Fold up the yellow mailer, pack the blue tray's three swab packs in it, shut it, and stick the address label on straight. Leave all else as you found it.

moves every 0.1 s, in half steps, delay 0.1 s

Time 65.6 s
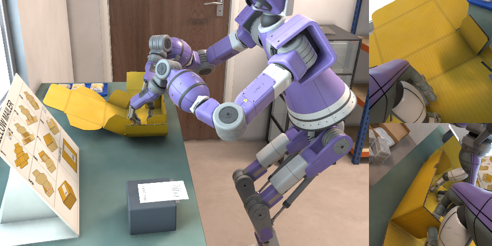C526 R469651620470595497504498400000t516538605i519551608m506545563r490543556e523637693 L467658587507598518599490514020t515471625i521436625m504435625r488434622e537630528

hold
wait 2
R496508499
R496510499t506517491r500501500 Lr499500500
Lm499489505r499501500
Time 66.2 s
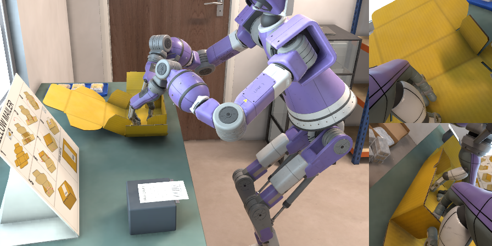C526 R469651620470595497503498400000t516538605i519551608m506545563r490543556e523637693 L467658587507598518599490514020t515471625i521436625m504435625r488434622e537630528

R497510500
Lr500501500
R499512499
hold
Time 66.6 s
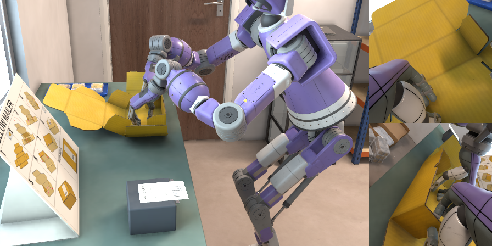C526 R468651620469595497503498400000t516537605i519551608m506545563r490544556e523637694 L467658587507598518599490513020t515471625i521436625m504436625r487435622e537630528

R499510499 Lm499488506
Lr501501500
hold
L511524500t500505499i500495500m499482505r501495500
R499512499 L511502500t500510499i500489500m499475504r500489500
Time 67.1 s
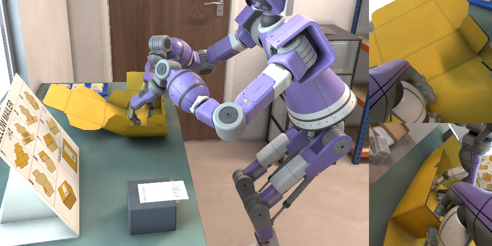C526 R468651620469595497503498400000t516537605i519551608m506545563r490544556e523637693 L467658587508598518599490514021t515471625i521436625m504435625r488435622e537630528

L516470504501500490500t500511500i500488500m499472503r500488500
L518434510500502489500m500475501
L526410517498504490500i500497500m500498498
L537404519498504490500m501513497e463450509
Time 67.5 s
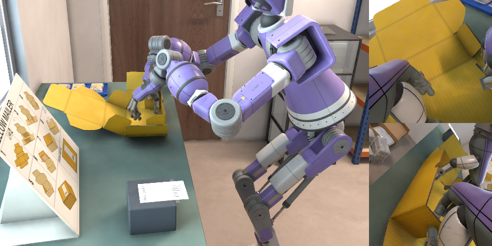C526 R468652620469595497503498400000t516537605i519551607m506545563r490544556e524637693 L471648589514597518598484513052t514482625i521423625m504407628r488423622e534628529

L548438516497502492500m500515498e479452490
L558498512e505486480
L548548505e525520480
R501512501 L521578501
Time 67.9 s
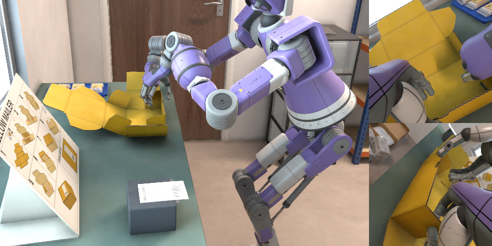C526 R468652620469595497503498400000t516537605i519551607m506545563r490544556e524637693 L482640592518597516597480512045t514483625i521423625m504422626r488422622e530620528

L494578500
L484564499
L486546500
L492536500
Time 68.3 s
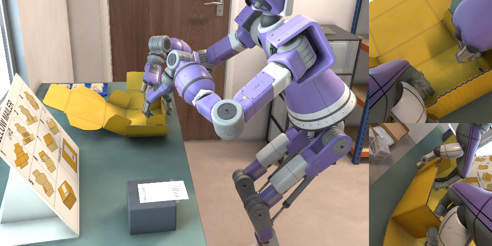C526 R468652620469595497503498400000t516537605i519551607m506545563r490544556e524637694 L481655592519597516597479512045t514483625i521423625m504423626r488422622e535627527

L497524500
L500516500
R501512499 Lt501500500r499499500
L503514500501500496500
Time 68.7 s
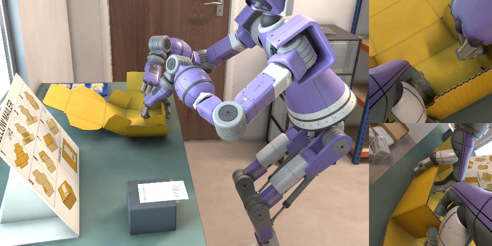C526 R468652620469595497503498400000t516537605i519551607m506545563r490544556e524637694 L480657592517597516597481512044t515483625i521423625m504426624r488424621e537629527

Lm501496502
hold
Rt507517490 L503516500m501495502
L503520500r500498501
L503522500
L503524500m500493503
L503526500t500499499r499497501
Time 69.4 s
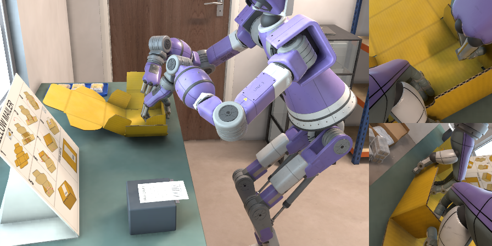C526 R468652620469595497503498400000t516537605i519551607m506545563r490544556e524637693 L480657592517597516598482512044t515484625i521424625m504426624r488424621e537629527

Lm500492503
Lt499499500m500491504r499496502
Lm500490504r499495502
Li500498501m500489504
Lm500488504r499494502
Lm500487504
R500508500t507520488i505482485 Lm500487504r499493501
R500506500t507521488i505481485 Lt500499500i501498500m500486504
R501504499t504511495i502490493
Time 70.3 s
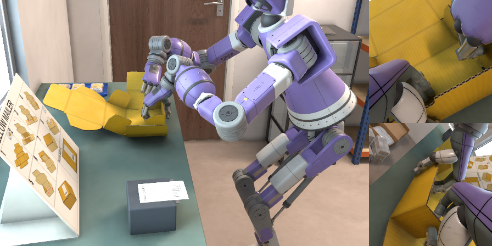C526 R468652620469595497503498400000t517537605i519551607m506545563r490544556e524637693 L480657592516598515598482512043t515483624i521424626m504426624r488424622e537629527

Rt500500499i500499500 Lm500485504r499493501
Rt500499500i500501500 Li500498500m500484504r499492501
Rt500498500i500502500
Rt500498500i499503500 Lm500483504
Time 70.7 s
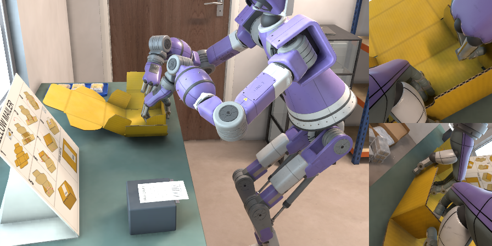C526 R468652620470595498503499400000t516536605i519552608m506545563r490544556e523637693 L480657592516598516598483512044t515483624i521423626m504426624r488424621e537629527

Rt500497501i499503500
Rt501493501i499509500m500499505r500498504 Lt501499500m500483504r499492501
Rt501495501i499508500r500497506 Lm500482504
Rt501499500m500499511r500497507
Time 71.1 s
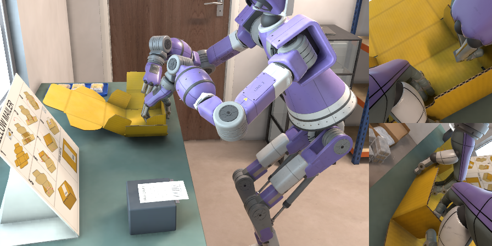C526 R469652620470595498503499400003t516532606i519557608m506544563r490543557e524637693 L480657592516598515598483512044t515483624i521422626m504425624r487423621e537629527

Rm500500510r500499505 Lm500481504
R503486503500500497500t500496500i499506500m500501509r500500504 Li499500500
R513452507498502490500m500501508 Lt500501500m500480504
R511436511497506483500m500501506
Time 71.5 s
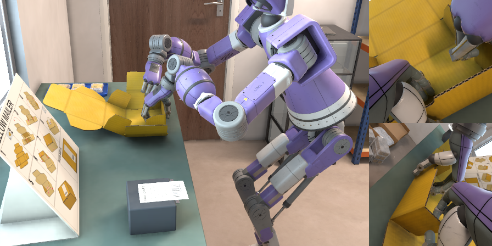C526 R469650620470595498503499400009t517530606i518564608m506543573r490540564e523637694 L480657592516598515598482512044t515483624i521422625m504425624r487423621e537629527

R503448517494508475500t500499500i500501500m499500500r500500501 Lm500479504r499492502
R493470521493510468500m500500498 Li500501500
R489482523493510465500
R489488523493510465500m500500498 Lt499499500m500479504
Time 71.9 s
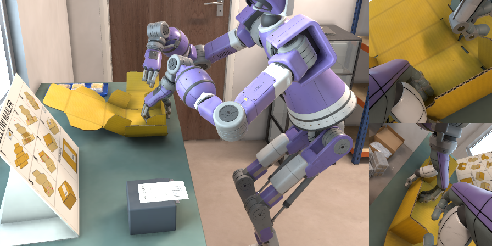C526 R472639624486599495497494400015t517526606i517568608m506544576r490540566e519632694 L481657592516598515598483512045t515484624i520422625m504425625r487423622e537629527

R488492521493512465500
R488494521493512465500 L500526500
R486494523494510463500 Lm500478504
R486494523494510463500 Lt500499500
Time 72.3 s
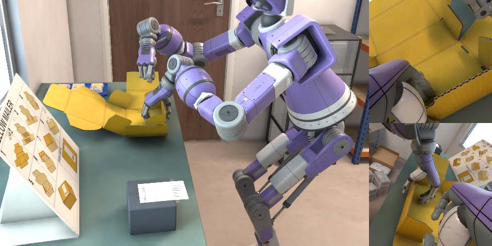C526 R471637628512599489487490401014t517526606i517568608m506544575r490540566e517629693 L481657592515598515598483512045t514484624i520423625m504425625r487422622e537629527

R486496523494512466500 Lr500493501
R486496523494512466500
R486496523494512466500 Lt501498500
R488496521493510465500 Lm500477503
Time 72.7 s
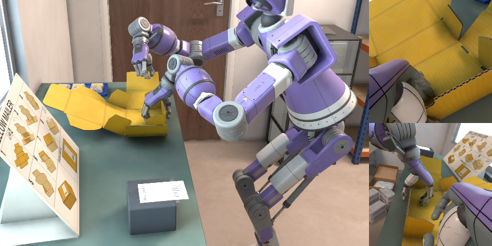C526 R470635633535592482477490403014t517526606i517568608m506544575r490540566e515627692 L481657592516598515598483512045t514484624i520423625m504425625r487422622e537629527

R488498521493510465500e493484507
R489500517495508473500e494482511
R493500510498506487500
R496500501 L500526500r499493500
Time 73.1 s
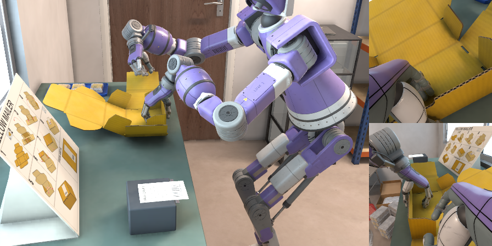C526 R469633637554580474467492406014t517526606i517568608m506544574r490540566e513624693 L481657592516598515598482512044t515483624i520423625m504424625r488422622e537629527

hold
Lm500477503
R496504499 Lt500500501r500495501
hold
Lr500496501
R494504500 L499524499m500477503
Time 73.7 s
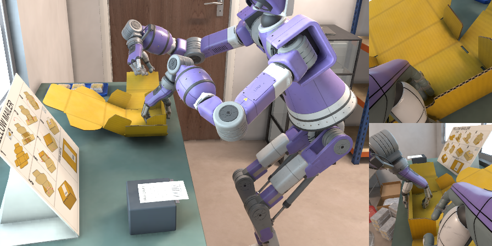C526 R469633637555579474466492406014t517526606i517568608m506544574r490540566e513624693 L481657592516598515598482512046t515484625i520423625m504424625r487420621e537629527

Lt500498500r500497501
Lt500498499
Lr500498501
hold
Rt513507503i500506503m500499504r500500501 Lr500498501
Rt536524500i497534509m499509530r500499516 Lr500498501
Rt546542489i503555503m497551550r497525548 Lr500498501
Rt534554474i509561486m498596530r493577546 Lr500499501
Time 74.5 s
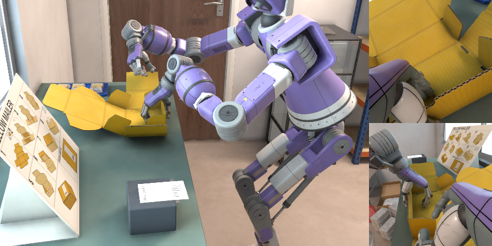C526 R469633637555579474466492406012t534534610i516579614m506543585r490539571e513624693 L480657592516598515598483512046t515483624i520423625m504421625r488421622e537629527

Rt506554467i509540481m500593497r493597515 L503526500m499482504
Rt491538474i507518486r496572486 Lr500501500
Rt488519488i503506494m501516488 Lm499485504
Rt492507495m500508492r500510491 Lm499486504
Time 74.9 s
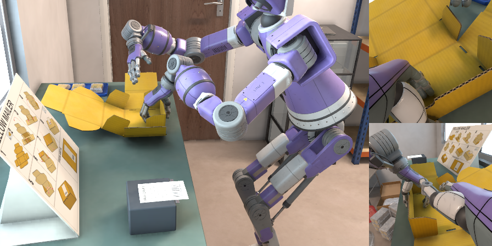C526 R469633637555579474466492406030t565598577i525641599m504645610r483632609e513624693 L480657592515598516598483512047t515483624i520423625m504419625r488421623e537629527

R493506496501500499500t495501501r500507493 Lt500499500i501501500m499490503r500503499
R466518483506504494500 Lt500494500i500504500m500498501r500505499
R437530467510508490500 Lt501490499i500506499m500502500
R423536458511510489500 Lt501490499m500503501
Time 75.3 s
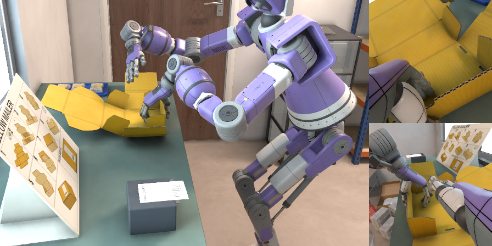C526 R466635636556579474465494406029t555604574i526643597m504653602r482644598e512622691 L480657592515598516598483512045t515482624i521424626m504419624r488424622e537629527

R426536461510508490500 L506524500t500497500i500501500m500501502
R443534470508508491500 L508526500t500501500i500498500
R460530478507506496500 Lt500502500i500497500m500500502
R472530483506504497500 Lt500502500m499499502
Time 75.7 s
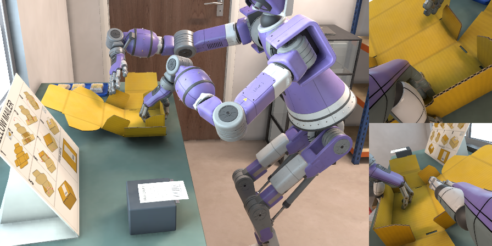C526 R452642629561575476460503409030t555604574i526643597m504653602r482645597e502611674 L480657592515598516598483512038t515477624i521428625m505421623r488426621e537629527

R487526490504502499500 Lt500502500i500498500
R503524497 L508526500t500502500
R509524503 L508528500
R510520501 Lt500499500
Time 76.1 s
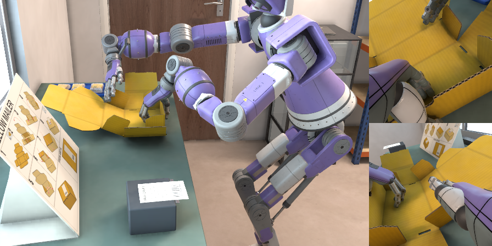C526 R450647626562575477458507409030t555604574i526643597m504653602r482645597e500605666 L480657592515598516598483511043t515481624i521425625m504421623r488426621e537629527

R514516500500500506500 L508528500t500496500i500501500m500500502
R521510501499500513500r500498502 Lt500494499i500502500
R527508501499500518500r500497504
R525508500499500518500 Lt500497500
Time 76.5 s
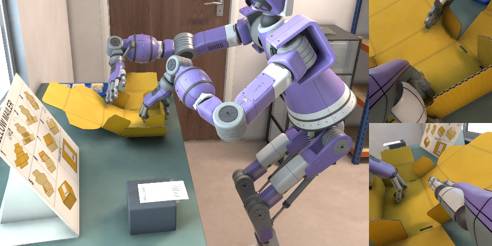C526 R452649626557578476457503410030t555604574i526643597m504653602r482648594e504616675 L479658592515598516598483511041t515479624i521426625m505421622r488427621e537629527

R523510500497498517500 Lt500500501i500499501m499499503
R521514501496496516500r500495506 Lt500502501
R520516503496494516500r500494507
R520516503496494516500r500494508 Lt500501500i500498500m500498503
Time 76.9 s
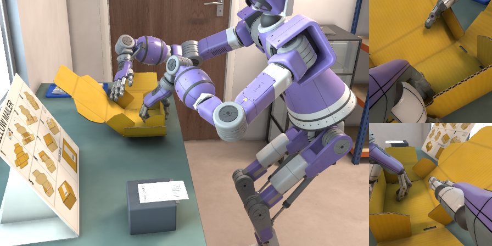C526 R456650626544586474458494410030t555604574i526643597m504653602r482648593e511626684 L480657592515598516598483512041t515480624i521427625m504421623r488427621e537629527

R520518503497494517500r500494507e524522529 Lt500501500
R520520503497494517500r501493508 Li500497500
R518522501497494517500r500494506
R518522501499494516500r500494507
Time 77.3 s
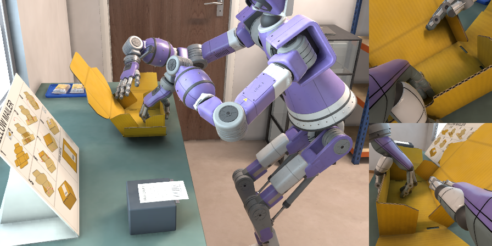C526 R459651627531591471463484409030t555604574i526643597m504653602r482646596e516631690 L480657592515598516598483512043t515482624i521426625m505421623r488427621e537629527

R516522501499494516500r500495506
R516524501497492517500
R514526503497494517500
R514528503499494516500r500496504 Lt500499500
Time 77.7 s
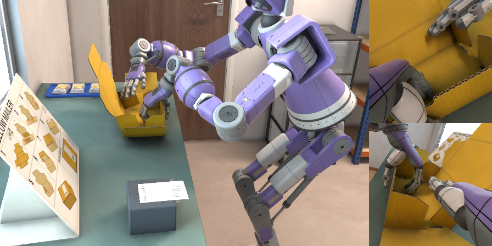C526 R462654627518593469470476408030t555604574i526643597m504653602r482644598e522635694 L480657592515598516598483512043t515482624i521426625m505421623r488427621e537629527

R513528501500494514500 Li500499500
R511530500499494516500
R507524501502496510500 Lt500498500
Lm499499502
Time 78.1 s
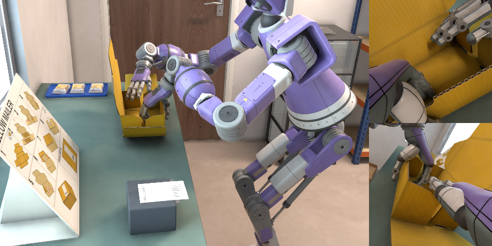C526 R464657627505594467477469408030t555604574i526643597m504653602r482643599e527639697 L480657592515598516598483512043t515482624i521426625m505421623r488427621e537629527

Rt503499500
hold
Rr500497503
hold
Rt501500500
R499516499r500497504
R499522499t498501500
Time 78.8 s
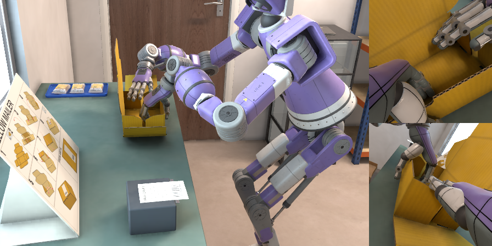C526 R465658627504594467478469408030t557603574i526643597m504653602r483643599e528640697 L480657592515598516598483511043t515481624i520426625m504421622r488427621e537629527

R500524500t497501501r499497504
R500526500t497501501r498497504
R499526501504500496500
R499528501t499499502 Lt499500500
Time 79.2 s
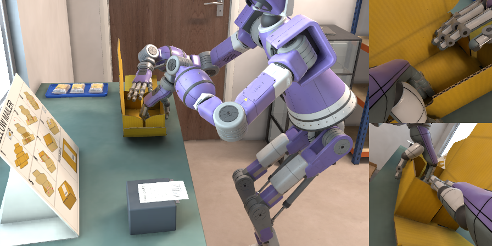C526 R465659627503594466479467408028t556605573i526643597m504653602r484647595e529640697 L480657592515598516598483511042t515481624i520426625m504421622r488426621e537629527

Rt497500503
R499528501t499499503r497495506 Lt500501500
Rt498499503r497494507
Rt494500503
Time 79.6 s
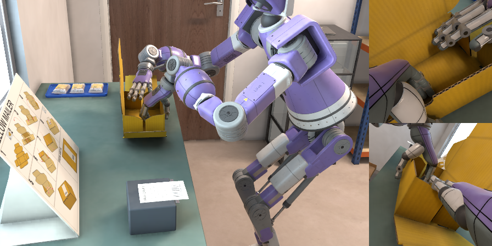C526 R465659627502594465479466408028t556605573i526643597m504653602r483647595e529640697 L480657592515598516598483511043t515481624i520426625m504421622r488426621e537629527

Rt496500504r497494507 L508530500t500498500
Rt500498504r497493508 Lt500497500
Lt500496500i500501500m500500503r500501501
R497530500t499498504 Lt500498500
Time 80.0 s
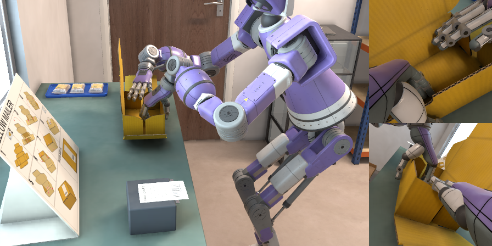C526 R465659627502594465479466408029t555604574i526643597m504653602r482646596e529640697 L480658592515598516598483511041t515480624i521426625m504421622r488426621e537629527

Rt500498504r498493507 Lt499500500
L511520500t500501500
Rr498493507 L516506501i500499500
Rt497498504 L517478503t500505501i500495501m499497503r499496501
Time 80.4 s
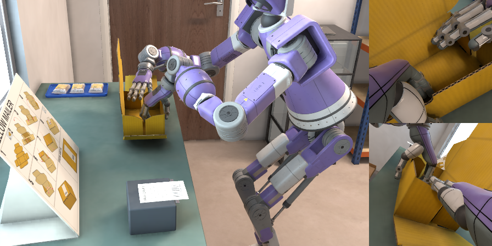C526 R465659627502593465479466408029t556604574i526643597m504653602r482644598e529640697 L480657592515598515598483511041t515479624i521427625m505420623r488427622e537629527

R500530503t500497504r498495506 L513448501t500516501i501485501m499489502r500484501
Rt500497504 L504422501t500523500i500479500m500483500r500480501
Rt500498504 L501414501t500520499i500481499m500485499r500481500e469450500
Rt502497504r498494507 L501416501t500512499r500487499e469444498
